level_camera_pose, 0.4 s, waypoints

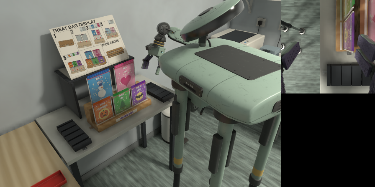R 25 583 1188, -33 91 -26, -64 -1 77, 97. Base. Camera 862, -3 53 85, 100 6 0
R506646547467591474436499577097 B500500500

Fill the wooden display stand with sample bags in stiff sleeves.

R506646547467591473436500577120
